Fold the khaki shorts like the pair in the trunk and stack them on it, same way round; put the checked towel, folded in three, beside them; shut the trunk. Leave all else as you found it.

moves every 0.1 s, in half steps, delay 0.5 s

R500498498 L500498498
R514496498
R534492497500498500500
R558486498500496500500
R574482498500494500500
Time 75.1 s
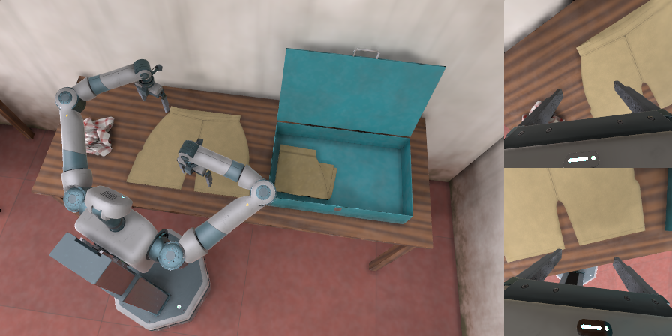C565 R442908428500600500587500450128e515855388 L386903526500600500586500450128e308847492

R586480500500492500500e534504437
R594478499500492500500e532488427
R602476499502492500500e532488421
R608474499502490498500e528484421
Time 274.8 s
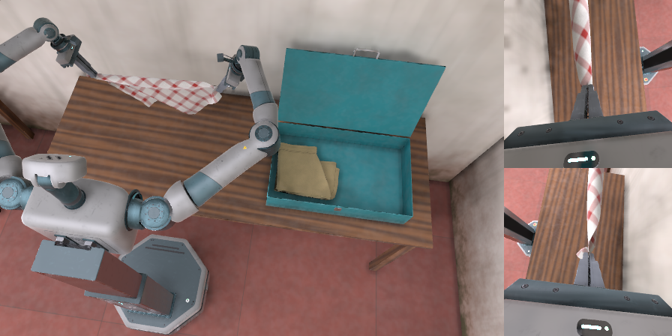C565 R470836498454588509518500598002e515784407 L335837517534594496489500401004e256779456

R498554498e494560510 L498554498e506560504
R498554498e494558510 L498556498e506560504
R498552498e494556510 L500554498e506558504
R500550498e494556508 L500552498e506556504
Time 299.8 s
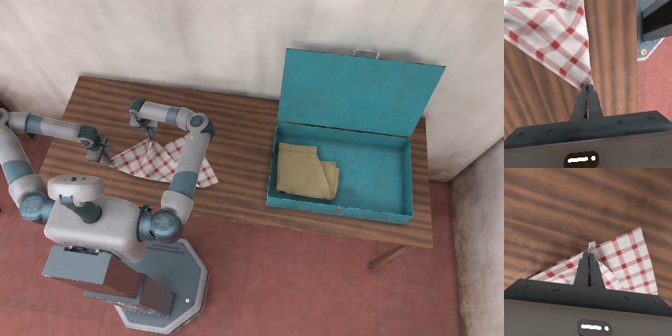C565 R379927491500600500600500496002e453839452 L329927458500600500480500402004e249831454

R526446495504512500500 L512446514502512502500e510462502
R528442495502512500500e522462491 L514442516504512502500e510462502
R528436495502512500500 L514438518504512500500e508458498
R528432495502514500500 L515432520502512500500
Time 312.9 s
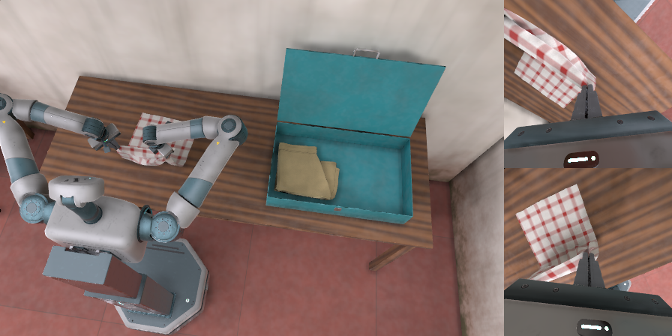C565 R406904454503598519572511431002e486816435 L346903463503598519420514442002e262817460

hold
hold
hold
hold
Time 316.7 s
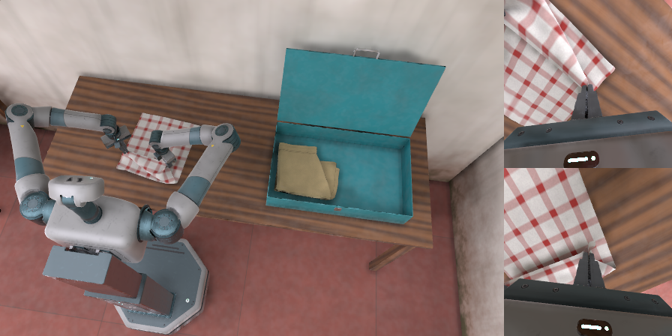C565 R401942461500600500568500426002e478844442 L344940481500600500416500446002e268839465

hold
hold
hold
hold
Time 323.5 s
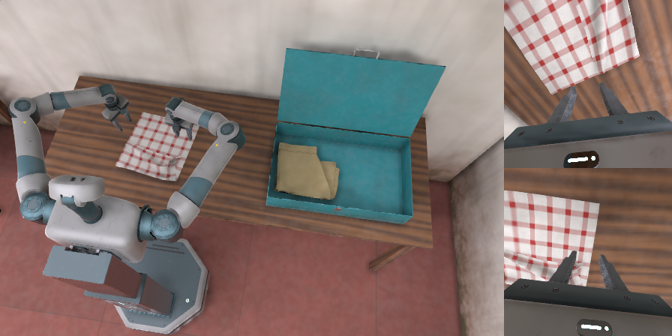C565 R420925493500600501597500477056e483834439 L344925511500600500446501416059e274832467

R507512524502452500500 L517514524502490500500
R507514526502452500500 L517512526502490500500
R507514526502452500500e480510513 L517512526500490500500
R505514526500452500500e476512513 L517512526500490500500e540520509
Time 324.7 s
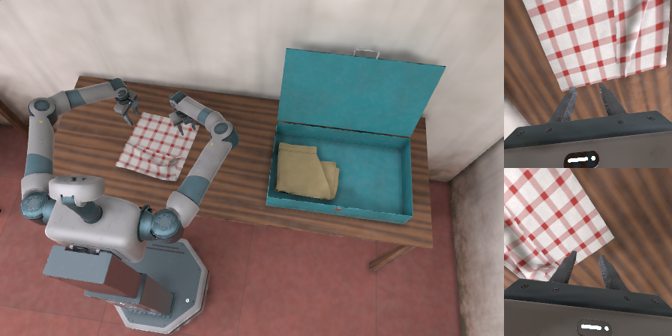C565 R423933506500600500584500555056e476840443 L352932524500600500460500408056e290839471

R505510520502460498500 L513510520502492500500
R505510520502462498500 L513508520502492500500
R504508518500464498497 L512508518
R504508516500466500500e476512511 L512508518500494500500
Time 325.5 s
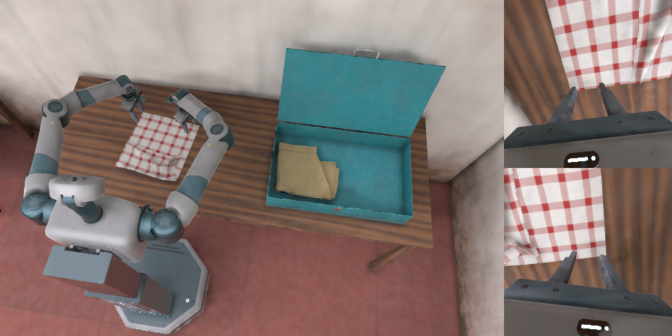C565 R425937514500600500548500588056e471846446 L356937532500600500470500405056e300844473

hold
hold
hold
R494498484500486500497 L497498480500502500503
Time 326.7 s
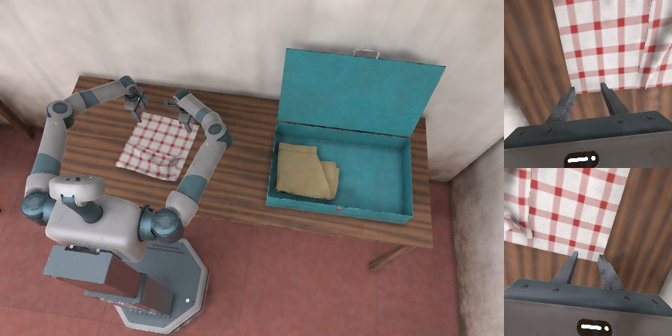C565 R424939513500600501513499599049e472846445 L358939531500600501473501404067e298845473

R462500417498460500500 L487502398498504500505
R462500419498462500500 L487500400
R462502419498462500496 L489502402498504500504e466492493
R464502423498462500500 L490502408e470494493
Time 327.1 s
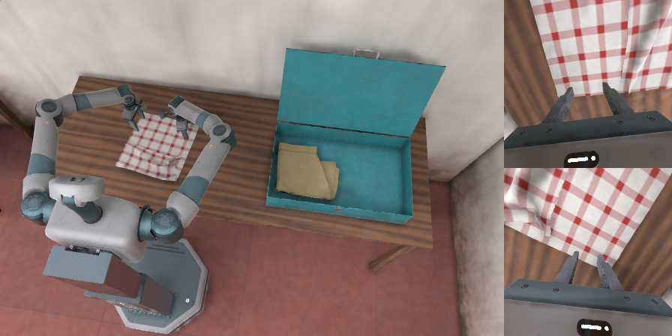C565 R418940501500600501491499600042e477845443 L357939517500600502472501404076e289840471

R466500429500462500500 L492502414498502500504e478492493
R472500439500460500500 L492502424
R475502447500460500496 L492502432498502500505
R481502459498460500500 L493504446
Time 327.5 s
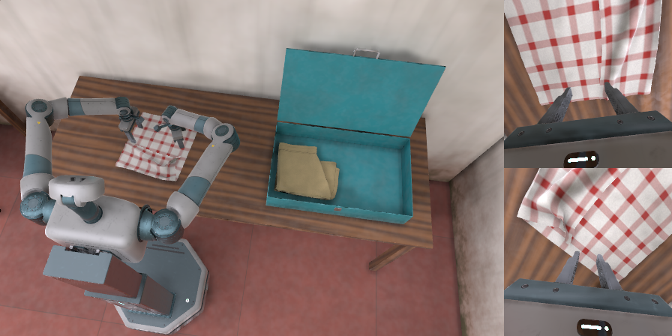C565 R412940488500600501469499595038e479844442 L355940500500600501471501404085e281839470

R483504466498464500500 L495506458498502500500
R489508478498474500500 L495510470
R492514486500486500500 L497516480
R496524490 L498524484
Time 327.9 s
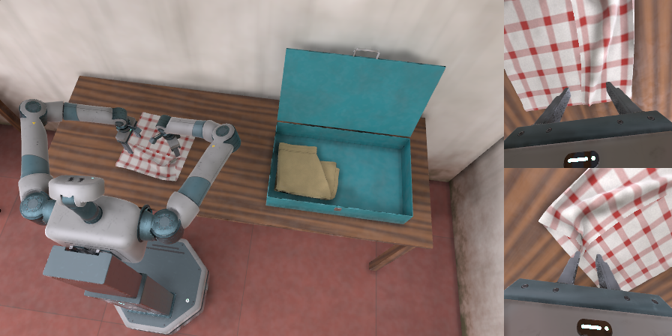C565 R407940477500600501449499586034e479843442 L354940487500600501470501405094e278837469

R496532492 L500530488
R498540494 L500534490
R498540496e488524504 L500536492
R498536496 L500534492
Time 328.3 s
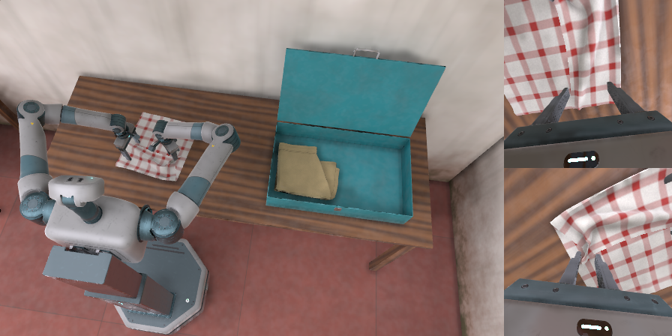C565 R404941472500600500433500574034e478844442 L353942480500600500469501405094e276839468

R498530494 L500528494
L500516496
R500508496 L500508496
hold
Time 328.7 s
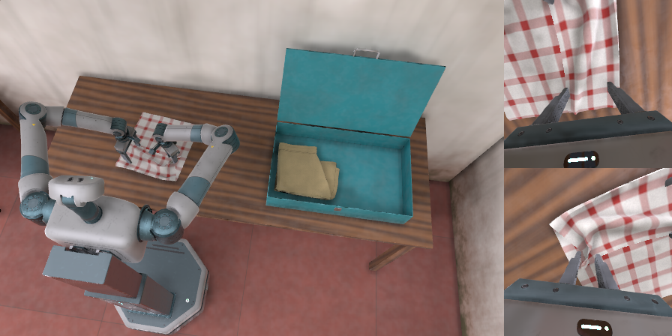C565 R403947471500600500432500574034e477848443 L353947479500600500469500405094e277842468

hold
L498504496500500500505
hold
hold
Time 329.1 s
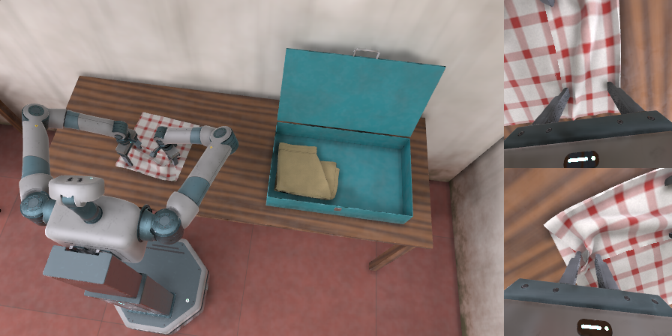C565 R403951471500600501432500574034e476850443 L353951478500600500469500405094e277845468

hold
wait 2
L498502496500500500506
L498502494
L498504494500500500506
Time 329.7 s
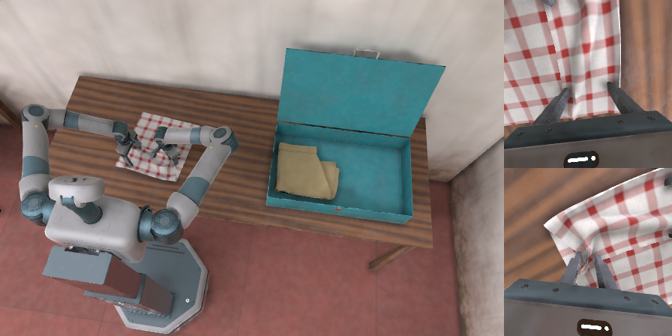C565 R403951471500600501432500574034e476850443 L353951478500600500469500405098e277845468

L498504492e506498502
R502504498500500500504 L498504492500500500506
hold
R506504502500500500505 L498504492500500500506
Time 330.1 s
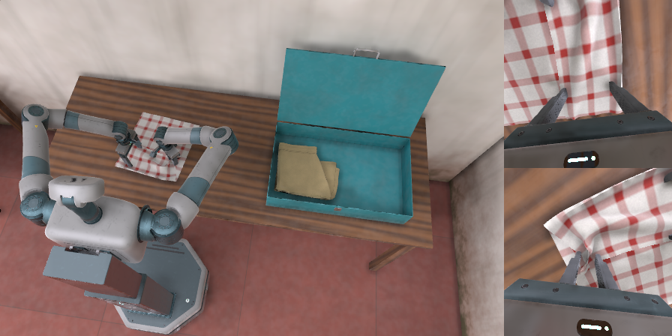C565 R403951471500600501432500574034e476850443 L353951478500600500469500405104e277845468

R508504504 L498504492
R512504506500500500505 L498504492500500500506
R516504508
R518504510500500500505
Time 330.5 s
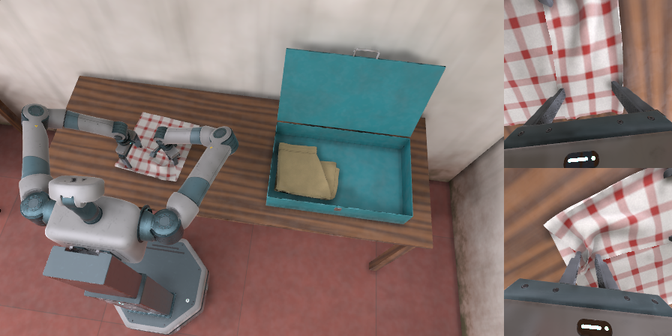C565 R403951471500600501432500574038e476850443 L352951477500600500469500405115e277844468

R520504509 L498504496
R520504511500500498505
R520504509
R518504510502500498504
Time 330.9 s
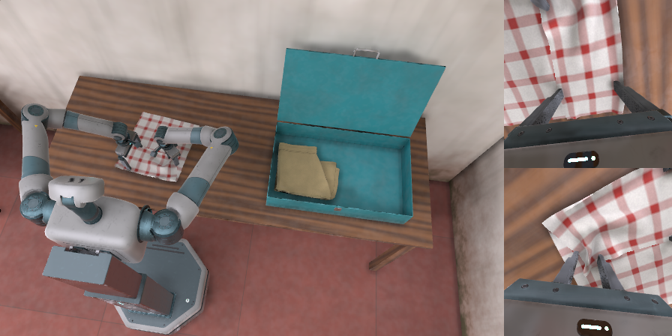C565 R404951471500600500432500574047e477850442 L352951477500600500469500405125e277844468

R518504510
R516504508502500500505
R514504506
R510504504
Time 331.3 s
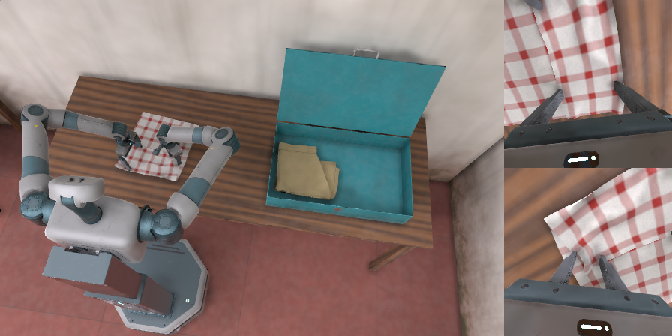C565 R406951473500600500432500574057e478850442 L352951476500600500469500405125e277844468

hold
R506500502500502498497 L498500500500500500495
R508494504502506498500 L498492502
R510482506502508498500 L498482508502500500490
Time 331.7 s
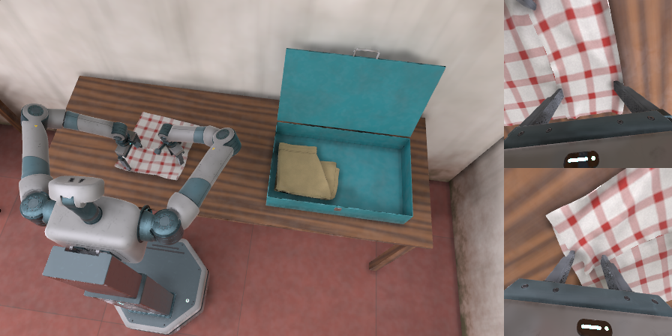C565 R408951475500600500432500574065e479850441 L352951476501600500469500405125e277844468

R512468510502510500500 L500466516
R512454512500510500500 L503454520502500500497
R512448514500510500500 L503446524
R512450514500510500500 L501450522
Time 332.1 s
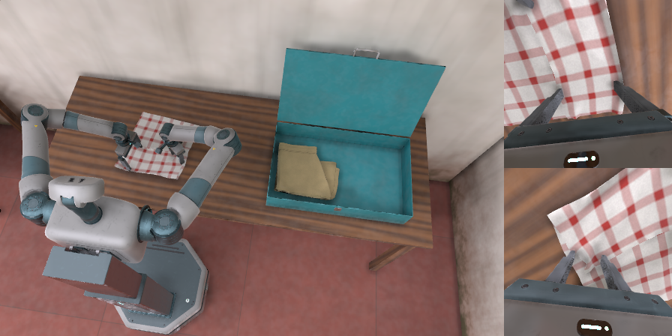C565 R409951475500600500433500574062e480849441 L352951476501600500469500405120e277844468

R510454514500510500500e506474498 L501456522
R508466508500510500500e502478500 L500468514
L500480508
L500490502500500500497
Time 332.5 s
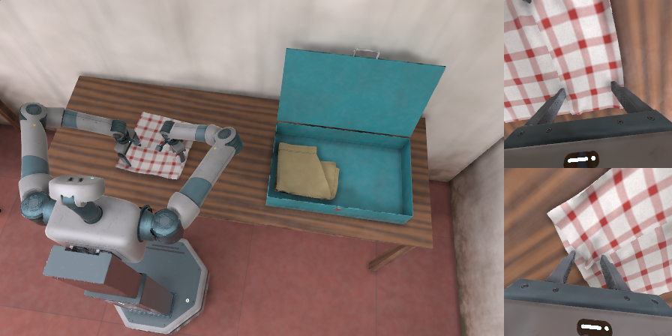C565 R411946477500600500437500578062e481846440 L352946479501600501469501405112e276840468

hold
hold
hold
hold
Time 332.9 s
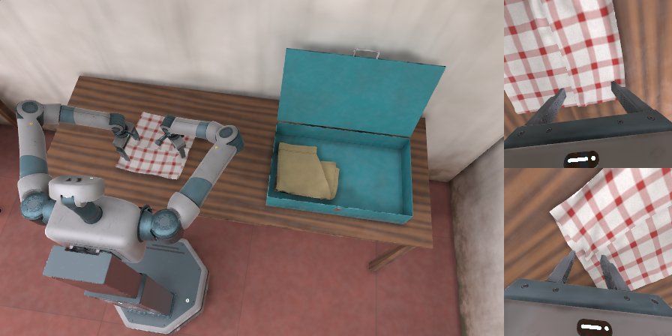C565 R413939479500600500442500581062e482842440 L352939483501600501469501405112e275837468

hold
R504500508500510500500 L502500510500500500495
R506500518500520500500 L503500526500500500490
R511500530500528500500 L505500542500498500500
R513500538500530500497 L507500554500498500494
R515500544500530500500 L508500562e530506509
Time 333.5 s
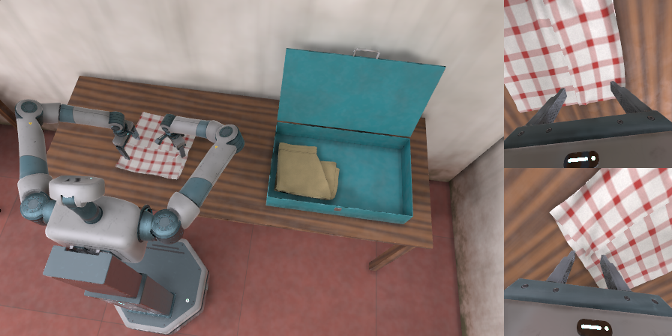C565 R413939479500600500442500582062e482842440 L352939483501600501469501405109e275837468

R517498548502530500500 L510500568500498500494e532504509
R517498550502530500500 L510498574
R519500553502530500500 L510500576502498500495
R520500555500530500500 L510500580502498500500
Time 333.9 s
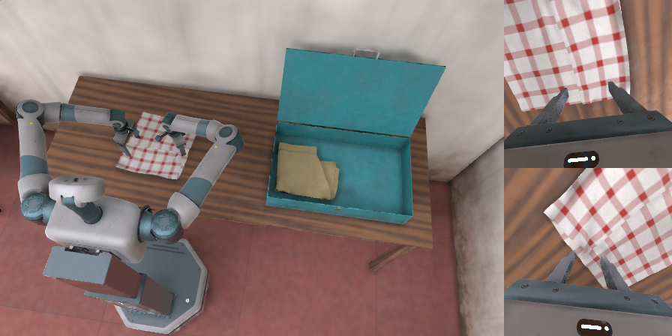C565 R414939484500600500453500588061e482843440 L353939489501600500469501405093e277837468

R520500557500532500500 L510500582502498500494
R520500555502532500500 L510500582
R520500555502532500500 L510500582502498500495
R519500553502530500500e470508515 L510500578e554518509
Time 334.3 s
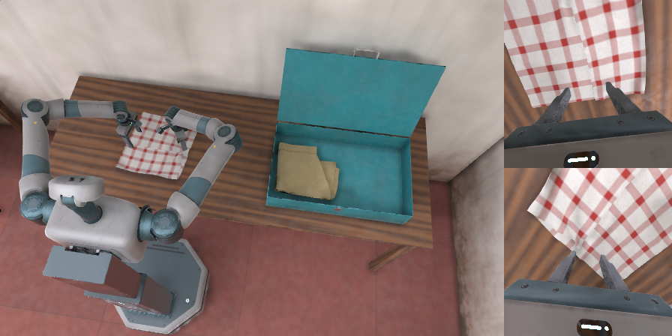C565 R417939492500600500469500595059e480843441 L354939501500600500470500405082e282838470

R519502553502530500497 L508502574502498500494
R517502550502530500500 L508500570502498500500
R515502546502530500500 L508502564502496500495
R513502540500530500500 L508502556
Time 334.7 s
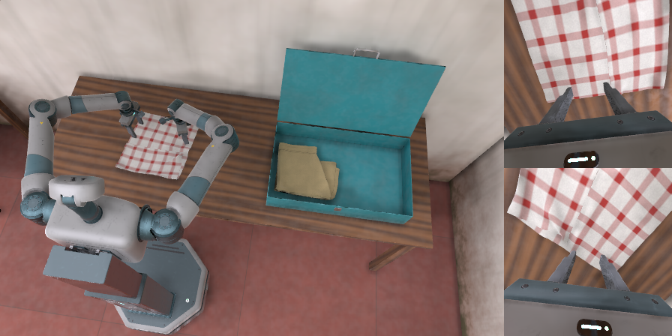C565 R420940502500600500487500599059e477845443 L356940515500600500471500404071e288841471

R513502534500532500500 L507502546502498500495
R509504526500532500500 L505502536
R507504520502530500500 L503504526502498500500
R504508512502520500500 L500510516
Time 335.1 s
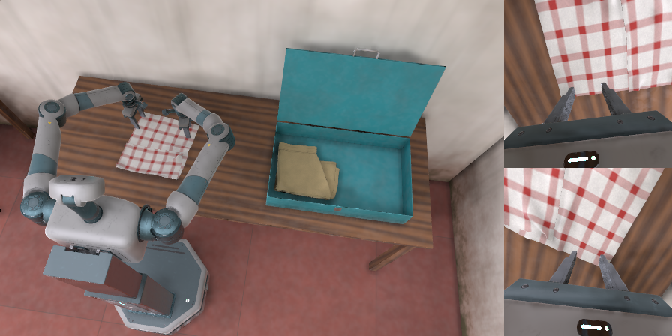C565 R423941511500600500504500600056e472846445 L357940527500600500472500404060e297844472

R502514508 L500516510
R502524504 L500522506
R500532504 L500530504
R502536502e476524509 L500536504
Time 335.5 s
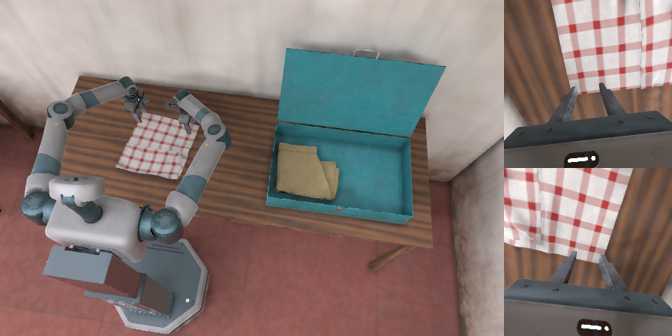C565 R425942516500600500522500598056e469848446 L358941534501600500473500404055e303847473

R500538502 L500538502
R502532502 L500534502
R500528500 L500526500
L500518498
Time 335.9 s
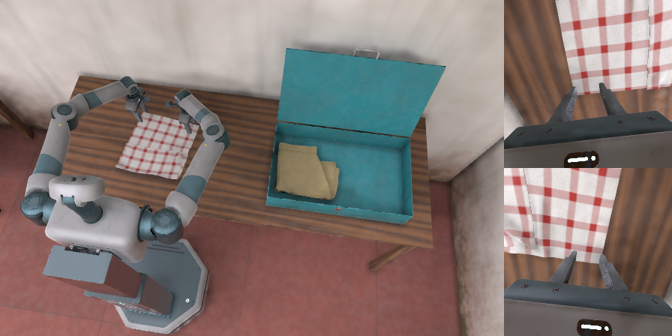C565 R425945517500600500526500596056e467851447 L358944536501600500474501403055e305850473

R500508498
R500506498500500500497
R500506498500500500496
hold
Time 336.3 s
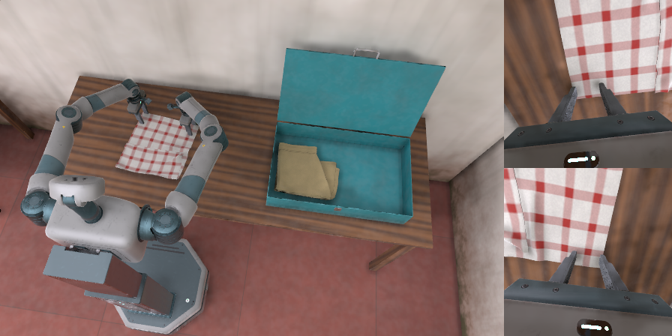C565 R425951518500600500526500596056e465854447 L358951537501600500474501403055e308855472

hold
L500504498500500500500
Le512502498
hold
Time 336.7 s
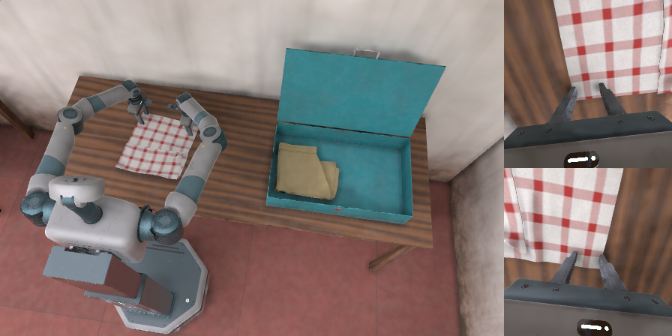C565 R425951518500600500526500596053e464855447 L358951537500600501474501403055e309856472

R500506498502500500503
hold
hold
R500506494500500500492 L498504494500500500492
R498506492500500500490 L498504492500500500490
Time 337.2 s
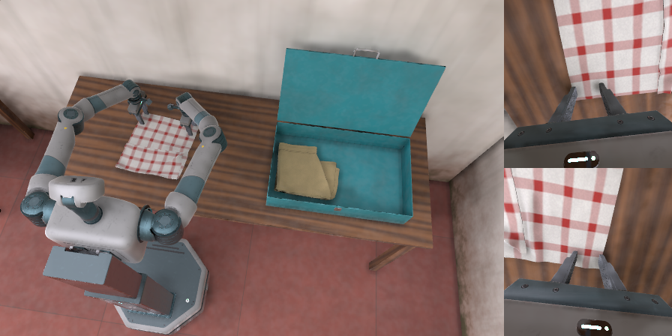C565 R425951518500600500526500596053e464855447 L358951537500600500474500403055e310855472

R498506490 L498504490
R498506490500500500492 L498504488500500500492
R498506488 L498504488
R498506488500500500497 L496504488500500500497
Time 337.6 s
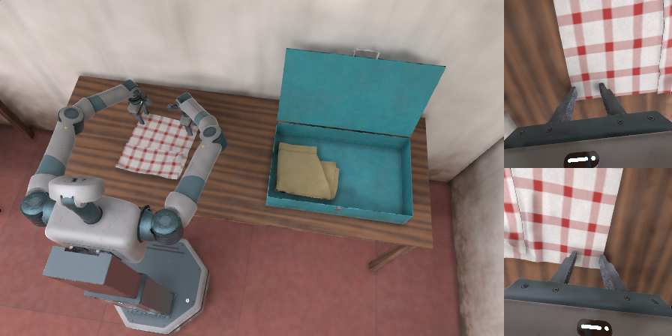C565 R425951518500600500526500596055e464855447 L358951537500600500474500403055e310855472

hold
R500506490500500500494 L496504490500500500494
R498506488 L496504490
R498506488500500500496 L496504490500500500495
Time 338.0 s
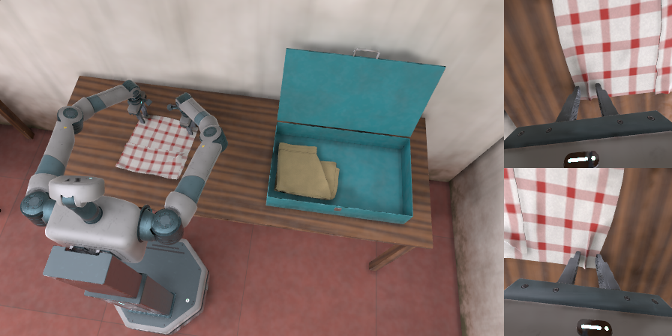C565 R425951517500600500526500596037e465854447 L358951536500600501474501403037e308854472

R498506488 L496504488
R500506490500500500494 L498504490500500500495
R500506490 L498504488
R500506490500500500496 L498504490500500500496
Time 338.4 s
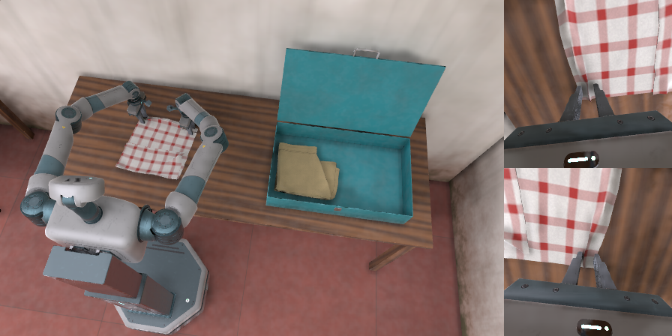C565 R425951516500600500526500596028e466854447 L358951535500600501474501403028e307854472

R498506488 L498504488
R498506488500500500494 L496504490498500500495
R498506488 L496504488
R500506490500500500496 L496504490498500500497
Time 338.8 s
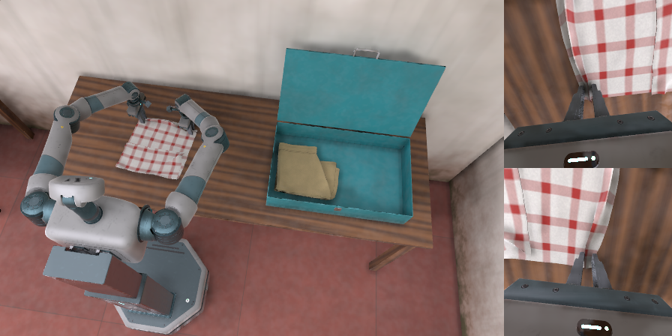C565 R424951515500600501526499596018e467854447 L358951534500600501474501403018e305853472

R500506488 L496504490
R500506488 L496504490500500500505
hold
hold
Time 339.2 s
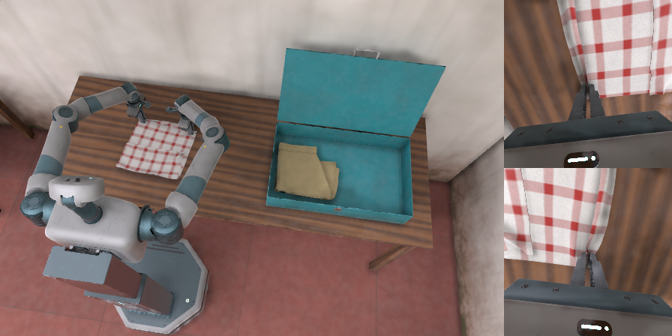C565 R424951514500600501526499596010e468854446 L357951533500600501474501403008e304853472

L498504494500500500497
R500506494
hold
R500506492 L498504494
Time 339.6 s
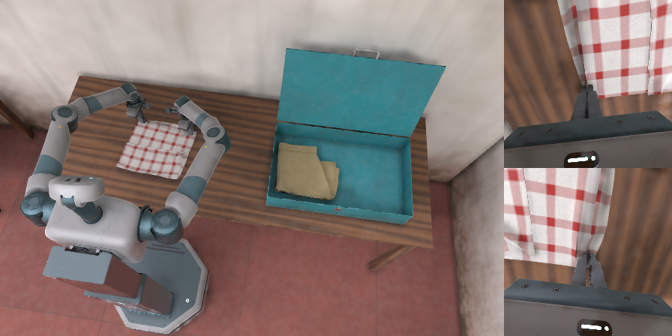C565 R424951513500600501526499596008e469853446 L357951532500600501474501403006e303853472

hold
hold
hold
hold
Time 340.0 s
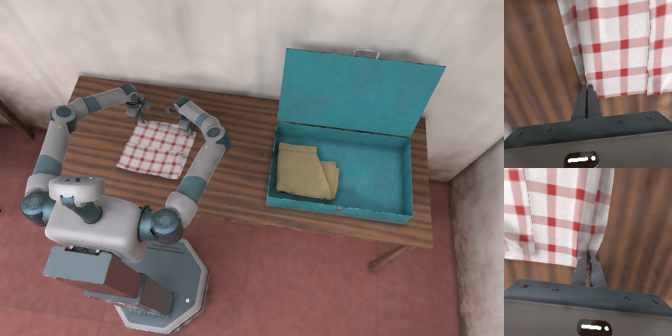C565 R424951513500600501527499596008e469853446 L357951532501600501474501404002e302853472

hold
R500496494500500500500 L498492494500500500500
R500484494502500498500 L498482494502500500500
R500476492504500498500 L498472494504500498500
R498474490506500498500 L498466494506500498500
R498472490508500498500 L496466490508500498500e480472503
R496468488508500498500 L498466486508500498500
R496468486508500498500e514476496 L496466484510500498500
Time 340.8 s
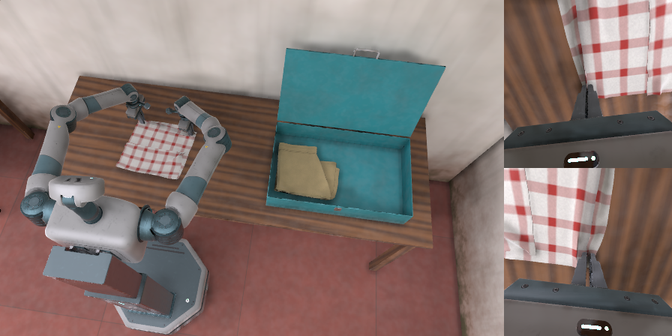C565 R424951513500600502526499596006e470853446 L357951531501600501474501403002e301852472

R496466482508500498500e514472496 L493464480508500498500
R495466480510500498500 L493464478510500496500
R491466474510500498500 L491462474510500496500
R491464470510500498500 L491464468510500496500
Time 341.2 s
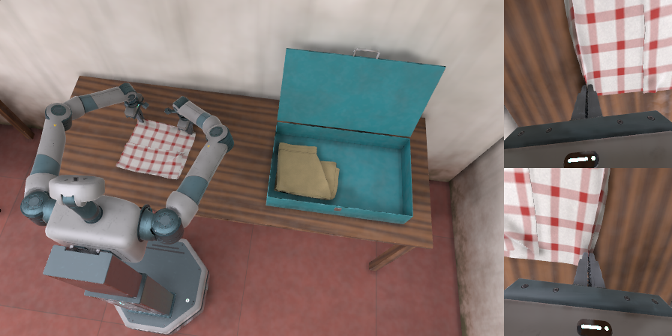C565 R423947512501600505526495596003e473849445 L357946530501600505474505404002e297847472

R489466466510500498500 L491464464510500498500
R489466462510500496500 L489466458510500498500
R487468458510500496500 L487466454510500498500
R485470454510500496500 L485468450512500496500
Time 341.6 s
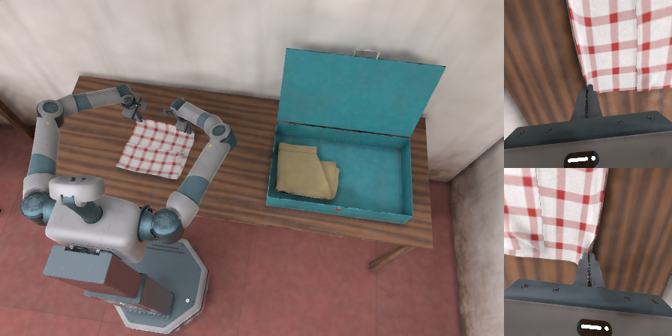C565 R423942509503599510526489596003e476844443 L356941528503599510474511404002e290841471

R485472450512500498500 L485470448512500496500
R483476448512500498500e514480492 L484474444512500496500
R482480444512500498500 L484478440512500496500
R482482442512500496500 L484482438512500496500
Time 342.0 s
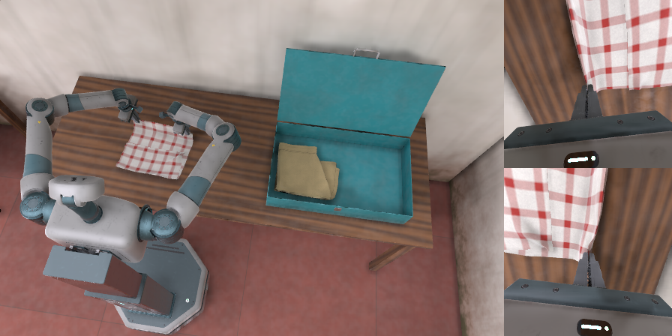C565 R421936504504599516526483595003e480840441 L354935522505599516474517405002e282836470

R480486443512500496500 L482486436512500498500e462488485
R480490443512500496500 L482490436512500498500e464490485
R480496441512500496500 L482494436512500498500
R482500440512500498500e496502502 L482498438512500496500
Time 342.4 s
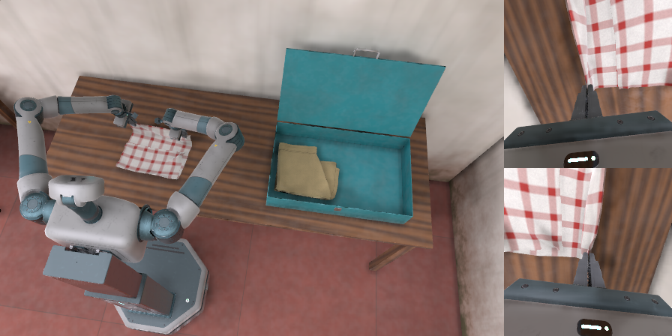C565 R419932496506597523526476594003e483836439 L352930514507597524475524406002e273832467

R482502442512500496500e490506506 L482504438512500496500
R482506444512500498500e490512506 L482510440512500496500
R483512446512500496500 L482514442512500498500
R485516450512500496500 L487516446512500498500
